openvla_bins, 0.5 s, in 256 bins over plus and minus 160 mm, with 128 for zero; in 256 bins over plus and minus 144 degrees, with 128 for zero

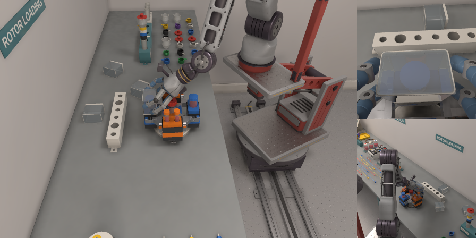R -106 -70 1033, -76 50 41, -3 -67 75, 80, tips 18 -49 146, 18 47 147, -18 47 147, -18 -47 147. Base. Camera 785, 0 -73 -68

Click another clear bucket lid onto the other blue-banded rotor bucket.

144 114 116 128 128 128 181 128 126 128 128 130 128 128 130 128 128 125 128 128 128 128
